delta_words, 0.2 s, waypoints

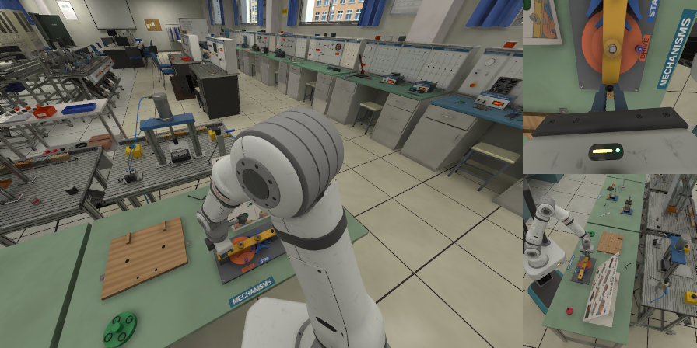R -140 637 303, 0 100 0, 56 0 -83, 12. Base. Camera 715, 0 65 76, 100 0 0

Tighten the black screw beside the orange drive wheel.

R right 0 cw 51 close 12 B500500500
